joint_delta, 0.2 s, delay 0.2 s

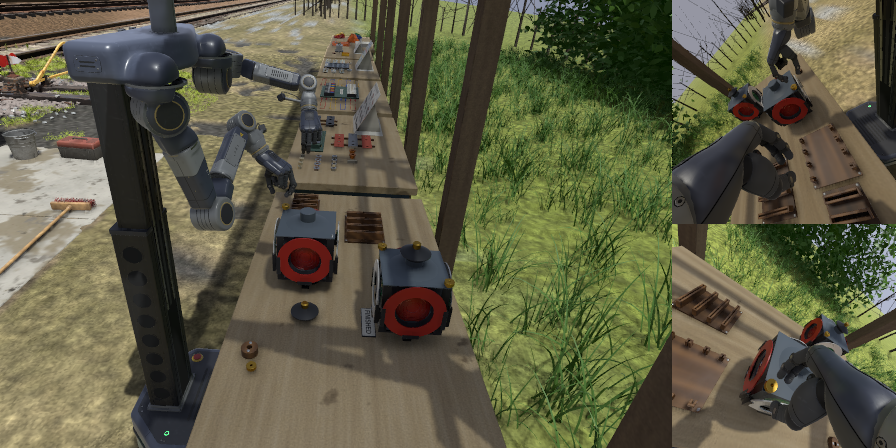R joints -42 22 -34 104 -28 -116 71, 316 84 261, -1 0 -100, 98 -18 -1, 32, tips 15 23 124, 23 71 125, 6 71 125, -10 40 66, -22 39 59. L joints 90 88 -101 89 126 -75 -90, 372 382 302, -1 0 -100, -17 99 0, 15, tips 15 -32 124, 24 -62 126, 7 -62 125, -10 -40 66, -22 -39 60. Torso joints 820. Base. Camera 497 -1160 841, 0 87 -48, 100 2 5

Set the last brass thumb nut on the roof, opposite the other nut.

R511502507492509514490501t500500500i500500501m500500500r500500500l500500500 L478497499480500500504501t500500500i500499500m500500500r500500499l500500500 B449502496
